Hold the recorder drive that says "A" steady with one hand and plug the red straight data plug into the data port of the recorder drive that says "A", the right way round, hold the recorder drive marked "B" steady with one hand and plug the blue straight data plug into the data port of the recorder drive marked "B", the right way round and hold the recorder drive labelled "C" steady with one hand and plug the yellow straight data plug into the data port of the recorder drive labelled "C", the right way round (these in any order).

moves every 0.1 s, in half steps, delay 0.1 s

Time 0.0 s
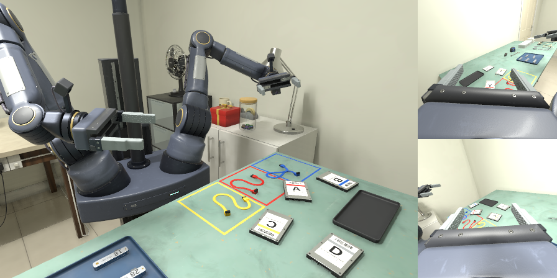C520 R475539372600507502501513401110e375485415 L566533466499507400402522502110e495497527

hold
R498500500472498498500
R498500500428494499480 L498498500
R500500500400494498500 L498498500
R500498500394492498500
R500500500392492498500 L500500500500502472500
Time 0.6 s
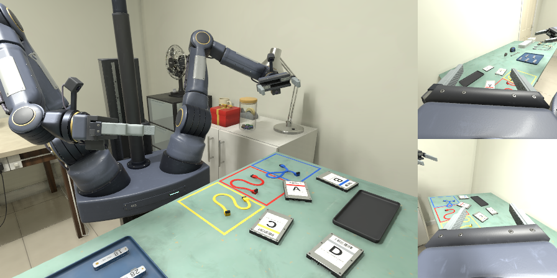C520 R475539372600507502505458409093e375485415 L566533466499507400402522502110e495497527

R498500498394492498500 L500500500499506428460
R498500500392492498500 L498498500498506400460
R498498500390492498500 L498498500500506392460
R498498500392492498500 L498500500500508392500
R500500500394492498500 L498500500500508394460
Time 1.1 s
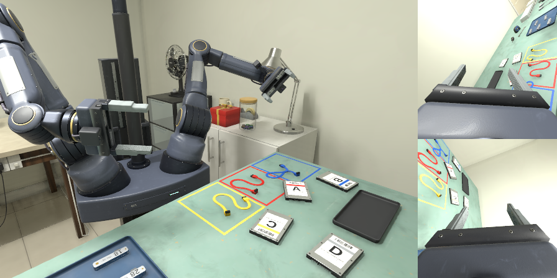C520 R475539372600507502507401489090e375485415 L566533466499507400445583506092e493505537

R500500500394492498500 L500498500498506392460
R498500500394494498500 L500498500498506394460
R506506498414492503500 L498500500500508394460
R516514498444490513500 L498500500500508392473
R526520496466488521500 L496506490509506420500
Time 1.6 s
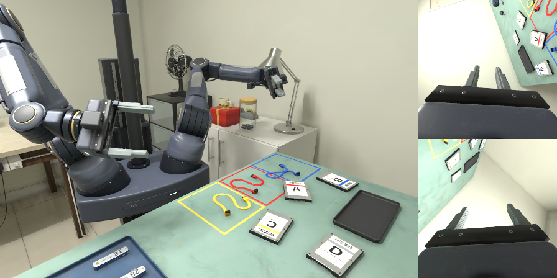C520 R476540372599511503505430571090e375485415 L566533466499507400543590505029e493524551

R532522495472488522500 L492518476525506460500
R536524491474488522500 L485526462536506485500
R538526491474486522500 L481528454536504491500
R544526491474484520500 L479532450536504491500
R546528491474484520500 L477534444538506491500
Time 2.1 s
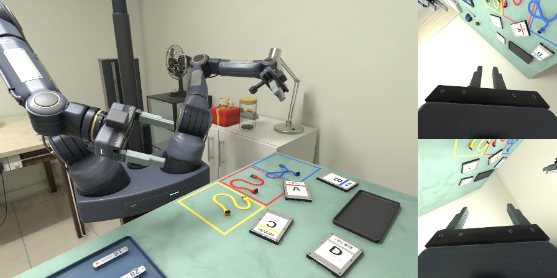C520 R486546370594533510507453588090e379485408 L563539458498532405570568522023e494520549

R550530491474482520500 L477534438538506491500
R550530489474482518500 L475536436536506493500
R552530491474480518500 L473536434536508493500
R554530491476480518500 L473538432536508491500
R554532489478478518500 L471540430536508493500
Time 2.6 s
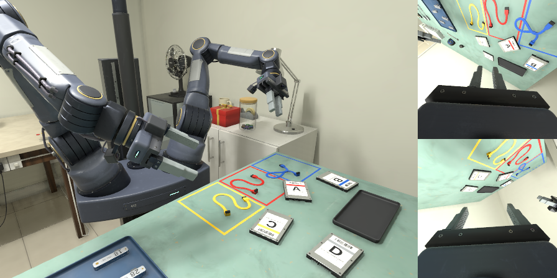C520 R500555368584552516496477597090e391486396 L556549440495563423577552538023e497503535

R554534491478476520500 L471540428536510493500
R554534491478476518500 L471540430536510493500
R554534491478476516500 L471540434536510493500
R552534491480474516500 L473542438534510495500
R550536493480474518500 L473544440536510495500
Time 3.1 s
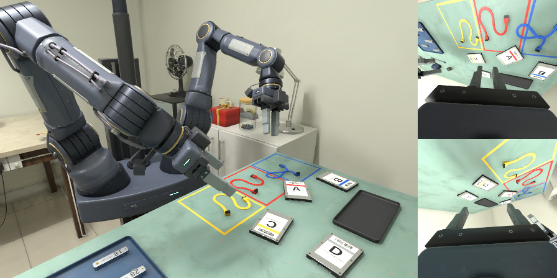C520 R516564365569569521476494597090e411489387 L549561421494586450583532545023e506490513

R548536495480472518500 L473542444536512495500
R544536495482472516500 L473542450534512497500
R542536495484472514500 L477542456534510497500
R538536495486470516500 L481542462536510497500
R534536497486470516500 L484544472536512497500
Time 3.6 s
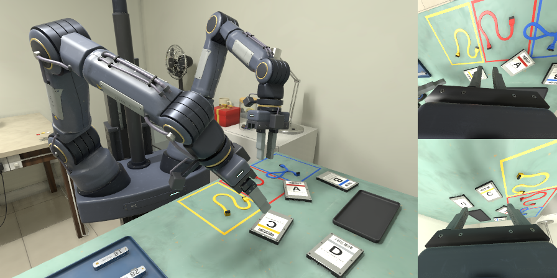C520 R529575363550583525451504587090e432497382 L543573407493598483588514544023e515485486

R528536500488470514500 L486542482534512499500
R524538502488468514500 L488538490532512499500
R520538502488468514500 L492534498528510500500
R512536504490470514500 L494524504520506500500
R506530504494472514500 L496510504510502500500
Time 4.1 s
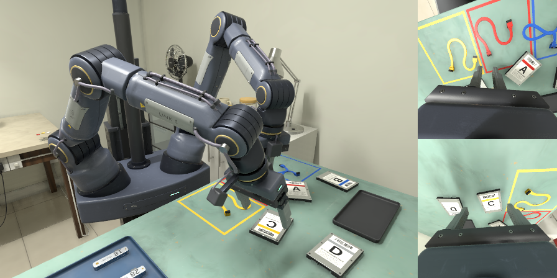C520 R536586363529592527427503568090e450510381 L540584403494599513593501537023e519487461

R502520504496480510500 L498502502
R498510504498492504500
hold
R498500502500498500500
hold
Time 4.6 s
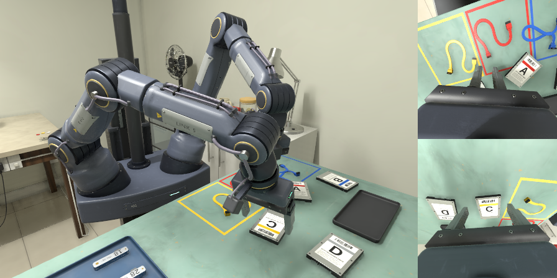C520 R537590363520594528419500558090e456516381 L540585404494599516593500537023e519488458

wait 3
R498498500
R496498500 L496498502
R494498502
R496496502 L496496500
hold
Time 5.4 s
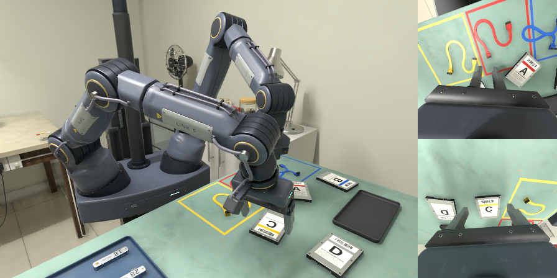C520 R536590363520594528418500558090e456516380 L540585404494599516593500537023e519488458

hold
R498502502500500500492
R498512504
R498526508e508506504
R498534508
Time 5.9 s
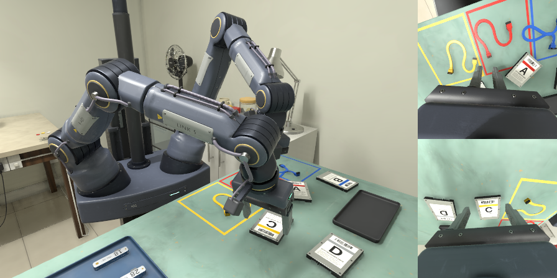C520 R537592364520594528418500558082e457517380 L540585404494599516593500537023e519488458

R500534506
R498530504
R498520502
R498510502
hold
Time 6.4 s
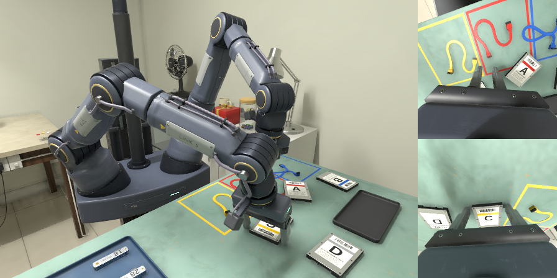C520 R537599365519594528418499558082e458519380 L540585404494599516593500537023e519488458

hold
R498498500500500498460
R498498500500500498460
R496498500500500500460
hold
R498498500500500500460
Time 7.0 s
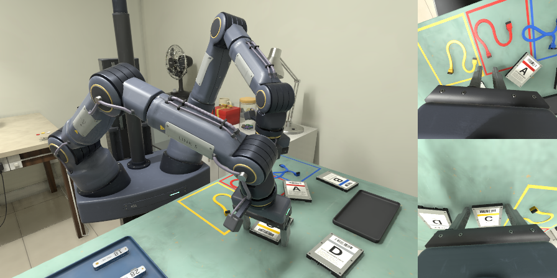C520 R537600365520594528418500558080e458519380 L540585404494599516593500537023e519488458

R498498502500500500490
R498496502500500500490
R498486502500500500490
R494476500500502500500
R480472502500504500500
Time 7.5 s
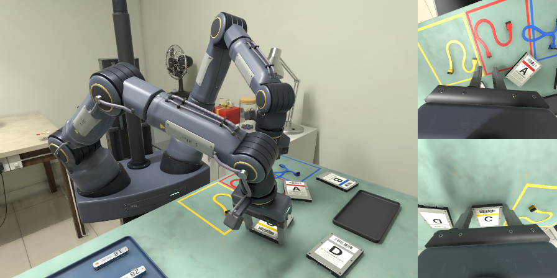C520 R537598365520594528419500558069e458518380 L540585404494599516593500537023e519488458

R464474505500508500500
R448480507500512498500
R434488509500516500500
R422492509500518500500
R414494511500520500500
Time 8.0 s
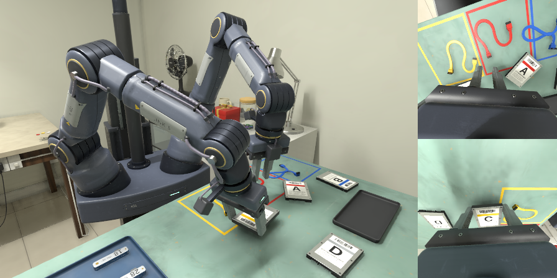C520 R524594366523594525426500567069e448507382 L540585404494599516593500537023e519488458

R410498511500522500500
R408498514500522500500e436454521
R406498514502522502500
R408498514502522502500 L498500502
R412500511500522500500
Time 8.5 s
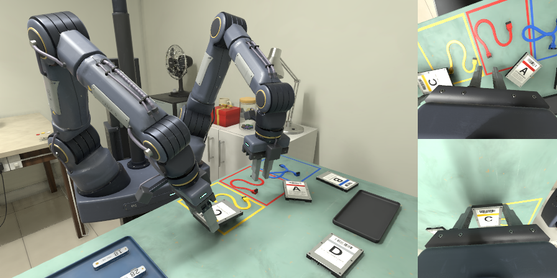C520 R500593370528594520441500581069e429493387 L540585404494599516593500537023e519488458

R416500511500520500500 L496498500
R426502511500518500500 L488498492
R436508511500516500500 L480502480
R450516509500512502500 L470506472
R466522507500506502500 L465510469
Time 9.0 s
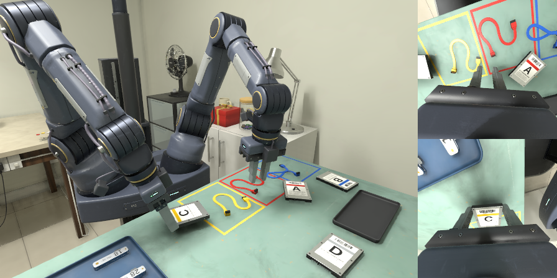C520 R480595372531594515457500590069e412487392 L537586401494599516593500537023e519488456

R484522502500504500500 L474512474
R494516502 L486514486
R498510502 L492510496
L496504500
hold
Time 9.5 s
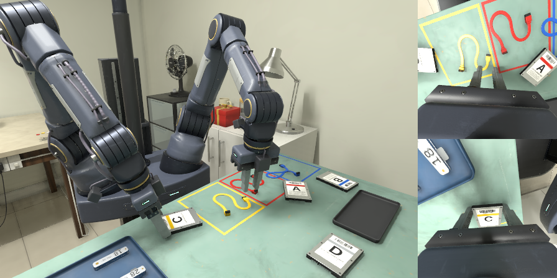C520 R477600373531594514459500591069e412487391 L532589396494599516593500537023e518489451

L500500500
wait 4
R500500502
L500498504
R500500502
hold
hold
L498510508500502500497
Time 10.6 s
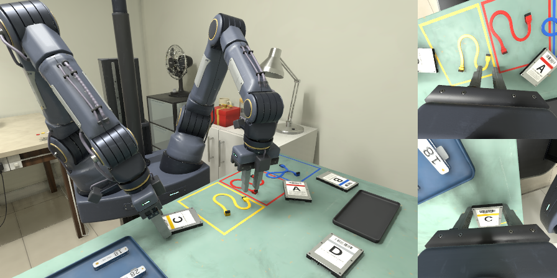C520 R477600373531594514459500591069e412487391 L532589396494599516593500537023e518489451

L496522514
L496530514500502500500
L496532512
L496530510e498506484
L496526508
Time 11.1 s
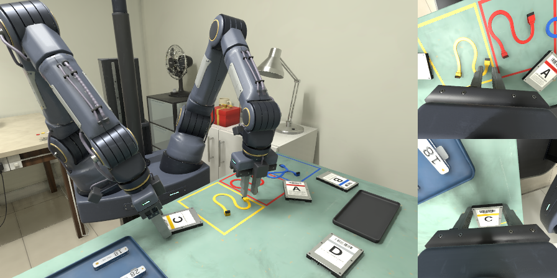C520 R477600373531594514459500591069e412487391 L531595398494599516593500536020e519490450

L496520506
L498514504
L498506502
hold
hold
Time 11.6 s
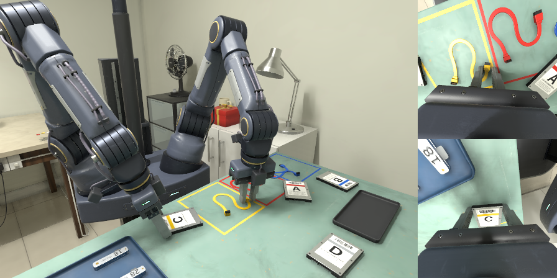C520 R477600373531594514459500591069e412487391 L531600400494599516593500536020e518491447

L500498502500502500480
hold
L500500500500500500500
hold
hold
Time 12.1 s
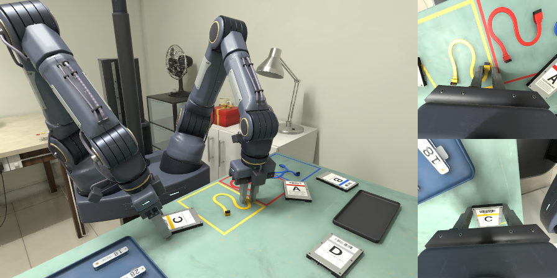C520 R477600373531594514459500591069e412487391 L531600400494598516594500535020e518491447

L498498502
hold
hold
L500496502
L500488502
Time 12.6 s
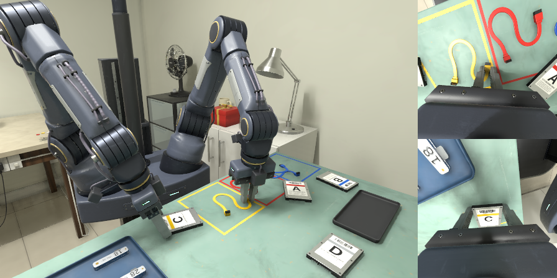C520 R477600373531594514459500591069e412487391 L531600400494598516594500535013e518491447

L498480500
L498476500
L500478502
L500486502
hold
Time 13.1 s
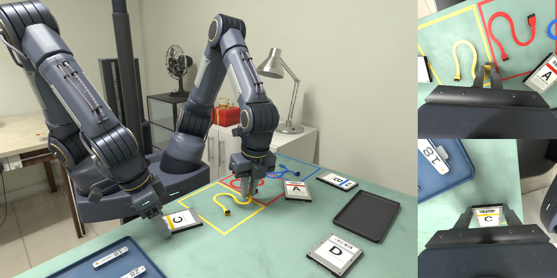C520 R477600373531594514459500591069e412487391 L531595400494599516594500535014e518490450

hold
L498500502
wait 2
L500496500500484500500
L500494498500468500500
L498494496500462500500
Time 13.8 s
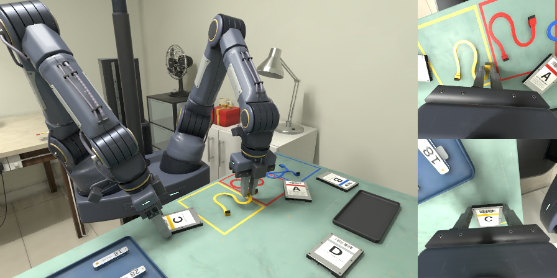C520 R477600373531594514459500591069e412487391 L531595399493598516592500540013e518490450

L498496496500462500500
L500496496500462500500
L500496494500462500500
L498496494500462500500
L498498496500464500500
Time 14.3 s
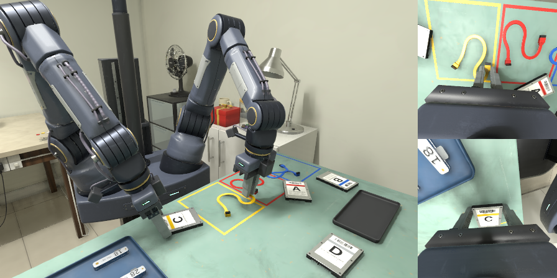C520 R477600373531594514459500591069e412487391 L531594398488598513571500570013e517489450

L498498494498462500500
L498498494498462500500
L498498494500464500500
L498498494500464500500
L496498492500462500500
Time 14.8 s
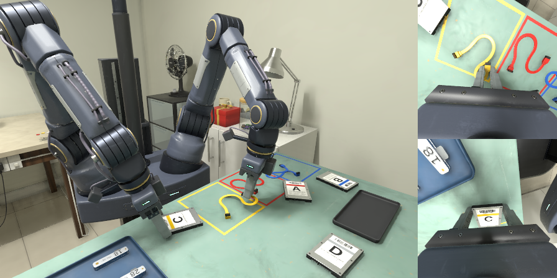C520 R477600373531594514459500591069e412487391 L531594396484598507542500591013e516489450

L494498492500462500500
L494500492500462500500
L492500492500462500500
L488500490500464500500
L484502488500462500500
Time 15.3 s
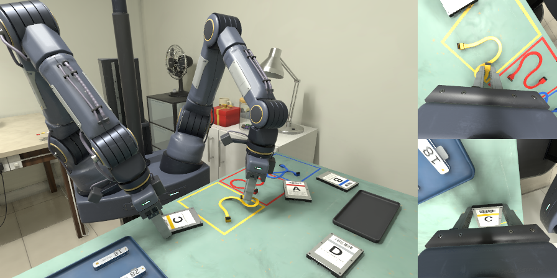C520 R477600373531594514459500591069e412487391 L530594393482598501507500600013e514488449

L478502486500462500500
L468502483500462500500
L452504477498464498500
L436506471498466498500
L429506469500476500500
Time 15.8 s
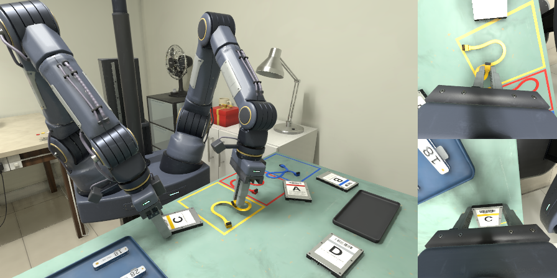C520 R477600373531594514459500591069e412487391 L522595388483598495472500596013e509487448

L438504471500486502500
L452502479
L466500487500498500500
L482500494500498500500
L492500498
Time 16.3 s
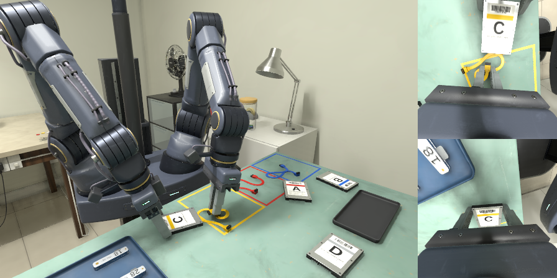C520 R477600373531594514459500591069e412487391 L507596382484599493460500592013e502488444

hold
hold
hold
hold
hold
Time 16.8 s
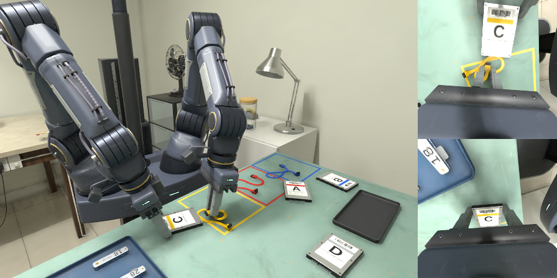C520 R477600373531594514459500591069e412487391 L506597381484598493459500591013e501488443

hold
L514496496500498500500
L534496491500494500500
L552496491500488500500
L564494491500484500500
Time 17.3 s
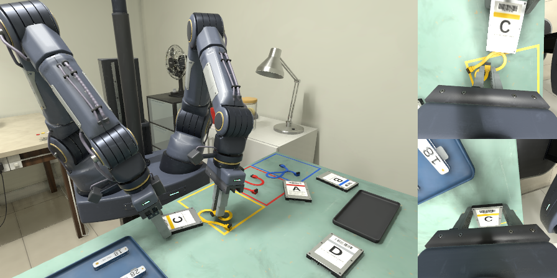C520 R477600373531594514459500591069e412487391 L511596380484598493456500590013e502488442

L576492497500482500500
L582490507498480498500
L582490525498480498500
L577492541500482500500
L563492557500486500500
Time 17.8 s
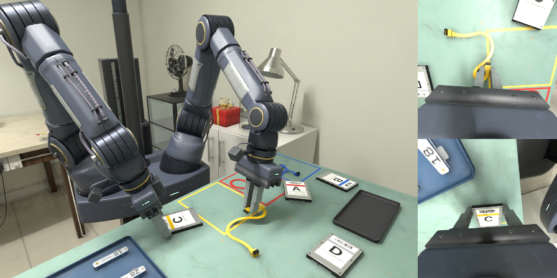C520 R477600373531594514459500591069e412487391 L532594382486598489441500581013e509490443

L547494569
L521498578500508498500
L491502568502522500500
L457504531502526500500
L430504491500524500500
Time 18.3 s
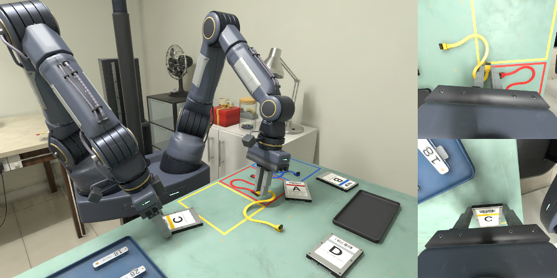C520 R477600373531594514459500591069e412487391 L539594399485598490446500584013e514486455

L419506465500520500500
L423506457500514500500
L425504451500508500500e465504461
L429504453500504500500
L433504459
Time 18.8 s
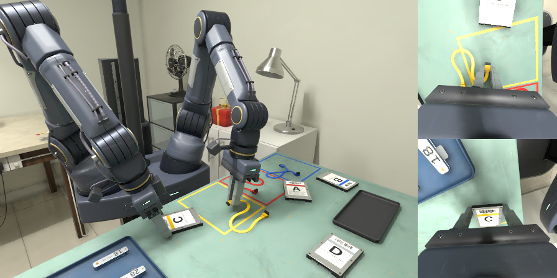C520 R477600373531594514459500591069e412487391 L518596389485599493458500591013e507486450

L443502467498502500500
L458502475
L472500484
L484500492
hold
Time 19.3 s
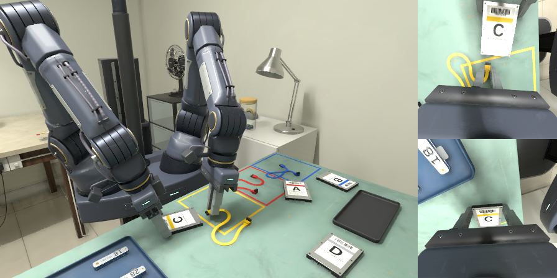C520 R477600373531594514459500591069e412487391 L506597382485599493459500591013e501487444

L498498500
hold
hold
hold
hold
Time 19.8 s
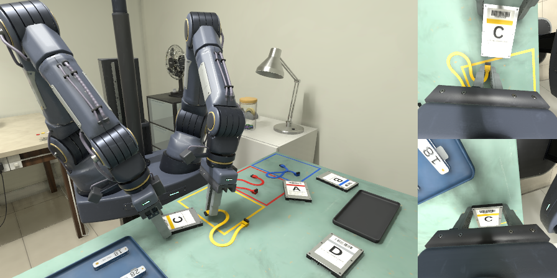C520 R477600373531594514459500591069e412487391 L506597381485599493459500591013e500488443

hold
hold
hold
hold
hold
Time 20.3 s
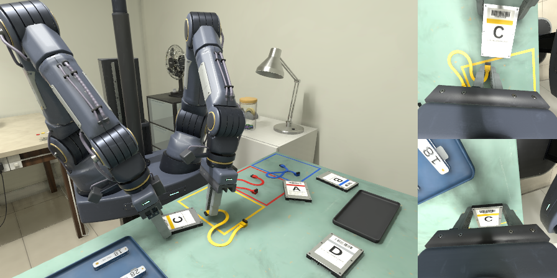C520 R477600373531594514459500591069e412487391 L506597381485599493459500591013e500488443

hold
hold
hold
hold
L496506500
L494514500
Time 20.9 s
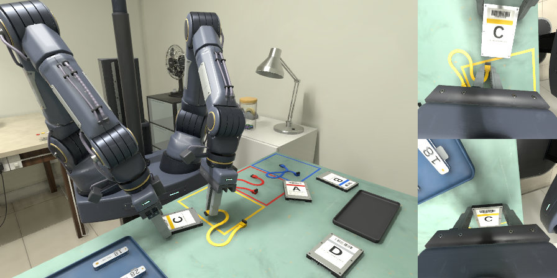C520 R477600373531594514459500591069e412487391 L506597381485599493459501591013e500488443

L494516498
L492514498
L492510498
L492504498
L494500500
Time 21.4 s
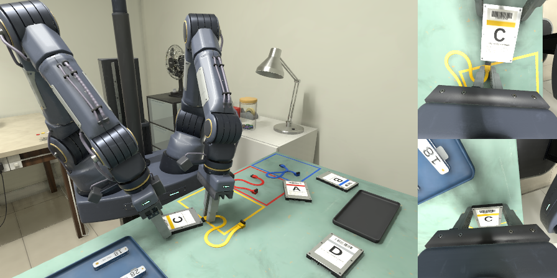C520 R477600373531594514459500591069e412487391 L504600380485599493459500591013e500489440

hold
L498500502
hold
hold
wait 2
L496502500
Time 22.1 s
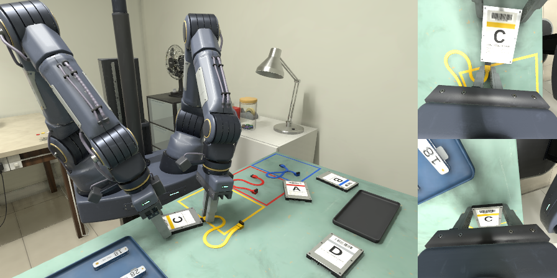C520 R477600373531594514459500591069e412487391 L504600380485599492459501591013e499489440

L494502500500498500500
R502500502 L492500500498498500500
R504500502 L492502498496500500500
R506500504 L490502498
L490502498
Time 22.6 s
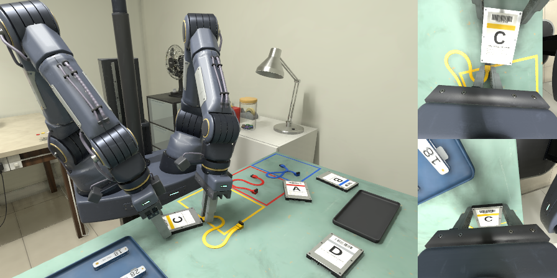C520 R477600373531594514459500591069e412487391 L503600380485598491458502591013e499489440

L490502498502500504500
R508500504 L488502498506502506500
L488502498506502506500
R508500506 L488502496500500502500
R510500506 L486502496496500502500
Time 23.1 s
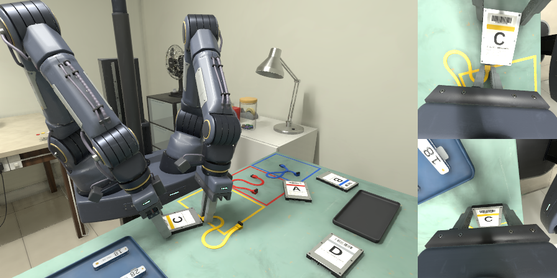C520 R477600373530594514459500591069e412487391 L503600380483598495459498591013e499489439

L484502496494500502500
R512500506 L482502494494500502500
hold
R514500508 L484502496500502504500
hold
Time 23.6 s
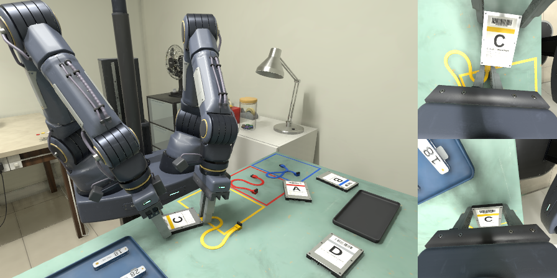C520 R477600373530594513459500591069e413487391 L502600379485599492458501591013e498489440

R512500506 L486502496
R508500504 L490502498
R504500502 L494502500498500502500
R500498500 L498500502500500500500
R496498500 L502500504
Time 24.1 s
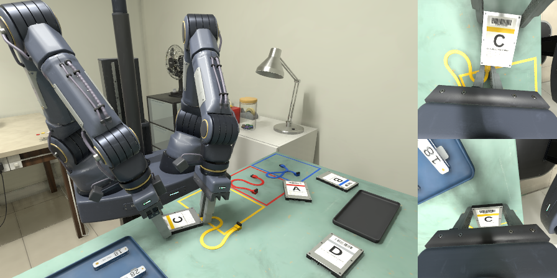C520 R477600373530594514459500591069e413487391 L502600379484598493459500591013e499489439

L502500504500500498500
L502500504500500498500
R498498500 L502500502
R500500502 L500500502
hold
hold
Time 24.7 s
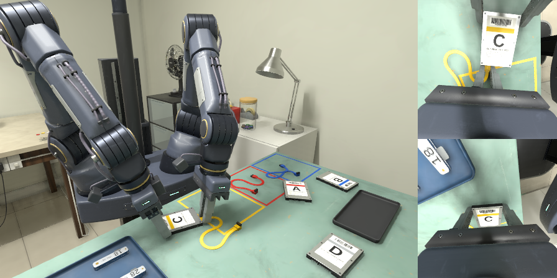C520 R477600373531594514459500591069e412487391 L502600379484598493459500591013e499489440

hold
R500500502500500500515 L500500502500500500510
hold
hold
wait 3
R500492500 L500492502
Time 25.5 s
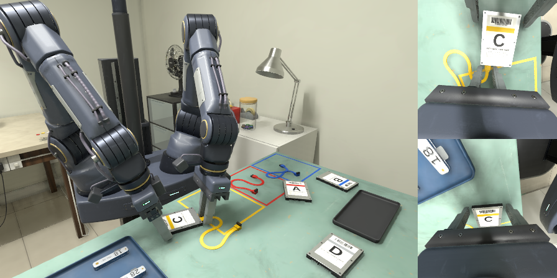C520 R477600373531594514459500591084e412488391 L502601379484599493459500591023e498489440

R498480500 L500478502
R498466500 L502462502
R496454502 L502448502
R494450500 L504442502
R494452498 L502444504
